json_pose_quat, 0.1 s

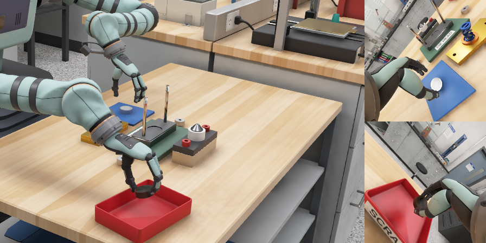R 767 -349 71, 24 0 -97, 97 0 24, 30, tips 13 17 105, 18 59 105, 3 59 105. L 454 97 58, 0 0 -100, -100 1 0, 55, tips 13 -6 104, 18 -73 106, 3 -73 106. Base. Camera 1242 -1230 619, -39 84 -38, 89 45 8
{"right": {"position": [0.767, -0.349, 0.071], "rotation": [0.084, 0.703, 0.701, 0.086], "gripper": 0.030, "thumb": [0.013, 0.017, 0.105], "index": [0.018, 0.059, 0.105], "middle": [0.003, 0.059, 0.105]}, "left": {"position": [0.454, 0.097, 0.058], "rotation": [0.000, -0.704, 0.710, -0.001], "gripper": 0.055, "thumb": [0.013, -0.006, 0.104], "index": [0.018, -0.073, 0.106], "middle": [0.003, -0.073, 0.106]}, "base": [0.000, 0.000, 0.000]}

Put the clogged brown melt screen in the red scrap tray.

{"right": {"position": [0.766, -0.349, 0.058], "gripper": 0.015, "thumb": [0.014, 0.029, 0.102], "index": [0.017, 0.051, 0.103], "middle": [0.004, 0.056, 0.104]}, "left": {"gripper": 0.054, "thumb": [0.013, -0.005, 0.105]}}
